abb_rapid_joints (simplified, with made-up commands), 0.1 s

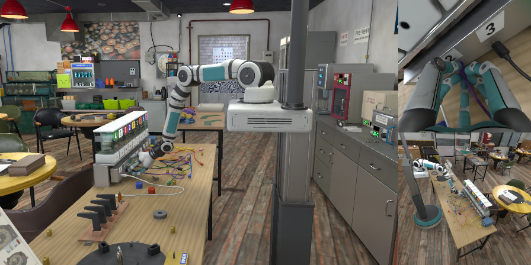R joints 36 85 74 128 38 21, 700 -308 865, 80 2 -60, -60 -2 -80, 13, tips 0 -24 146, 14 -5 143, 6 7 142, -6 7 142, -13 -5 143. Torso joints 919. Base. Camera 142 1248 1418, 11 -97 -21, -99 -11 -1
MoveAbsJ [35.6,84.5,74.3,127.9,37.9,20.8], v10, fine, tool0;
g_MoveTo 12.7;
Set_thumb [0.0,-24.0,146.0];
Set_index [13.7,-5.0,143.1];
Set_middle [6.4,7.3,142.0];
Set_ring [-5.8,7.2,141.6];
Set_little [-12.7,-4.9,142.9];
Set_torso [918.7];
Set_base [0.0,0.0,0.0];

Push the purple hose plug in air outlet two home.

MoveAbsJ [35.5,84.4,74.3,127.8,37.8,20.9], v20, fine, tool0;
g_MoveTo 23.4;
Set_thumb [0.0,-24.0,147.0];
Set_index [22.6,-7.9,142.1];
Set_middle [11.5,15.0,142.1];
Set_ring [-10.9,14.9,141.7];
Set_little [-21.6,-7.9,142.8];
Set_base [0.0,-0.1,0.0];
